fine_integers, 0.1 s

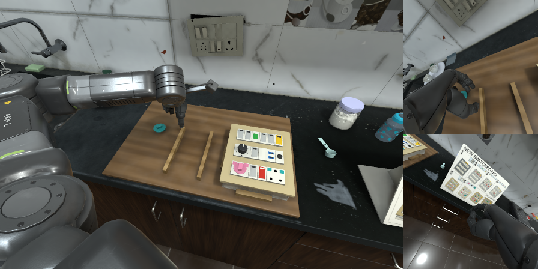R 320 -458 222, 0 0 -100, 96 27 0, 0, tips 33 78 95, 28 110 121, 5 40 64, -10 38 59, -22 38 55. L 411 415 108, 0 0 -100, -69 -73 0, 34, tips 15 -22 124, 24 -71 125, 6 -71 125, -10 -40 66, -22 -39 60. Base. Head 38 44. Camera 68 50 541, 54 44 -72, 61 -79 -2
32015,-45784,22154,19019,24995,76,0,3266,7820,9486,2829,11020,12091,533,3989,6392,-955,3764,5882,-2229,3758,5489,41116,41549,10847,29181,-11601,31,3377,1461,-2206,12395,2416,-7085,12515,604,-7081,12487,-979,-4034,6605,-2154,-3877,5980,0,0,0,6623,7749

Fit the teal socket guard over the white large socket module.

31986,-45761,22171,19015,24988,64,0,3266,7807,9499,2835,11022,12088,530,4001,6457,-960,3767,5872,-2223,3760,5480,39955,47452,9966,30426,-7960,-59,3370,1479,-2252,12399,2414,-7091,12513,557,-7091,12497,-978,-4030,6592,-2135,-3879,5990,-8,18,1,6612,7746
